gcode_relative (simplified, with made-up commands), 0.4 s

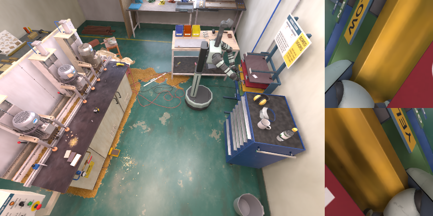R 623 -78 750, 98 17 9, 10 0 -100, 20, tips 12 24 103, 18 57 104, 4 56 103, -10 56 101. L 619 99 751, 98 -16 8, -9 -3 100, 19, tips 13 -25 103, 18 -57 105, 4 -56 104, -10 -55 101. Base. Camera -276 -1845 2351, -14 55 -82, 98 19 -4

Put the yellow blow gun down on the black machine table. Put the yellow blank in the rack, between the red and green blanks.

T1 G91 G1 X-21.0 Y-0.9 Z0.0 A-0.2 B0.5 C-0.4 S38.8
T1 M100 (thumb) 0.1 -6.8 1.8
T1 M100 (index) 0.0 5.4 1.3
T1 M100 (middle) 0.0 5.0 1.4
T1 M100 (ring) 0.1 5.5 1.1
T2 G91 G1 X-20.6 Y-0.3 Z0.2 A0.2 B0.7 C0.2 S38.5
T2 M100 (thumb) -0.1 6.3 1.0
T2 M100 (index) 0.1 -6.2 -0.1
T2 M100 (middle) 0.0 -7.2 0.5
T2 M100 (ring) 0.0 -7.2 1.1
